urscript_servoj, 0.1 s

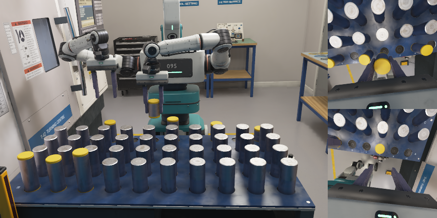R joints 136 64 -105 117 119 -104 54, 345 -290 193, 0 1 -100, 0 -100 -1, 70. L joints 120 -1 -102 79 -58 85 -105, 416 -67 144, 0 0 -100, 0 -100 0, 50. Torso joints 383. Camera 1624 85 579, -94 -9 -34, -8 100 -4
servoj([2.3697, 1.1239, -1.8404, 2.0392, 2.0847, -1.8196, 0.9353]) # right
rq_move(116) # right
servoj([2.1001, -0.0092, -1.7802, 1.3707, -1.0044, 1.4865, -1.8413]) # left
rq_move(156) # left
set_torso([0.383])

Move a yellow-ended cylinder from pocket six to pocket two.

servoj([2.3682, 1.1264, -1.8415, 2.0457, 2.0822, -1.8161, 0.9381]) # right
servoj([2.1490, 0.0667, -1.7628, 1.4071, -0.9744, 1.5335, -1.8674]) # left
rq_move(184) # left
set_torso([0.384])
